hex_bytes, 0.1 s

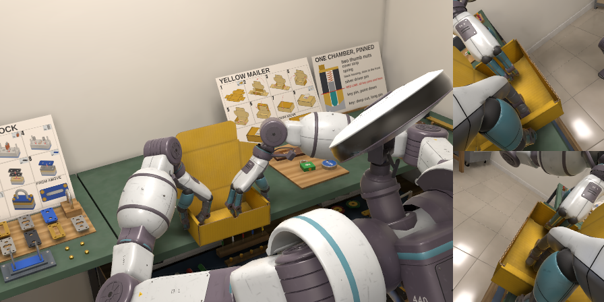R 28 942 1460, 10 99 4, -90 10 -43, 57, tips 21 20 153, 29 98 154, 7 97 155. L -156 935 1387, -24 97 -11, -87 -26 -41, 4, tips 21 -46 152, 29 -70 152, 6 -71 152. Base. Camera 1849, -2 45 89, 100 5 0

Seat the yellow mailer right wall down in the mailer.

80080080080080080084C8008008008077F4806800800800800800800800800800FFF800800800800800800800800800800800800
